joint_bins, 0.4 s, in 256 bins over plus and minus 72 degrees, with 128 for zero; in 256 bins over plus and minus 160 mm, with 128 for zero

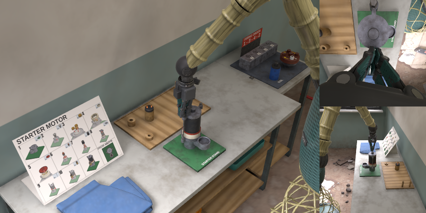R joints 152 -2 2 116 1 -36 -30, 660 -193 244, 1 0 -100, -52 85 0, 3. Torso joints 614. Camera 689 1177 1358, 4 -78 -62, -100 -5 0

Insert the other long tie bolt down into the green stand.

128 123 124 128 139 127 145 0 128
